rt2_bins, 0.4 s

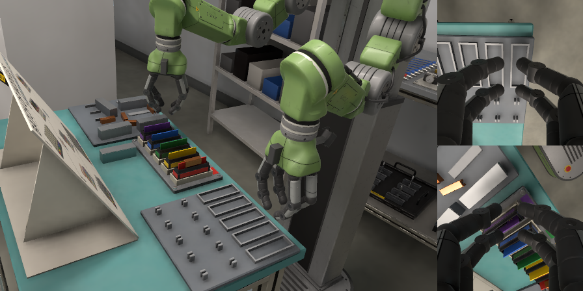R 459 -118 96, 0 1 -100, -79 61 0, 17, tips 18 -16 146, 18 16 147, -18 17 146, -18 -16 146. L 453 328 96, 0 0 -100, 2 100 0, 13, tips 19 14 146, 18 -15 146, -18 -15 146, -18 15 146. Base. Camera 890 718 542, -51 -70 -51, -84 54 10

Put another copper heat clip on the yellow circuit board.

0 113 42 119 129 127 227 221 128 128 128 128 128 128 128 128 128 128 128 128 128 128 128 128 128 128 229 128 128 128 128 128 128 128 128 128 128 128 128 128 128 128
